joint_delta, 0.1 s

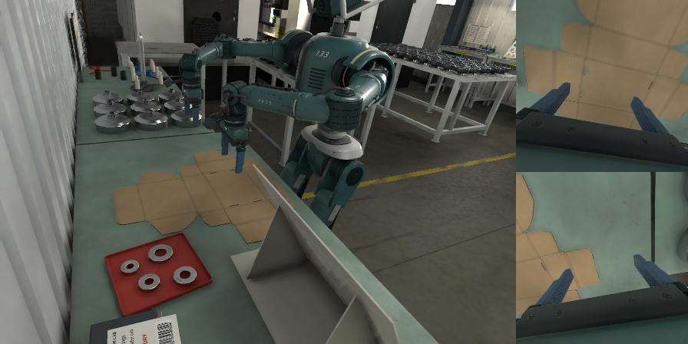R joints 86 43 -91 93 86 -86 51, 497 -205 990, 1 1 -100, 0 -100 -1, 110. L joints 87 41 -93 99 86 -85 59, 471 169 989, 1 0 -100, 0 -100 0, 110. Torso joints 461. Base. Camera 810 992 1454, -41 -77 -49, -90 42 9

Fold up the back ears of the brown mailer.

L489498495496489509500500 B500500500
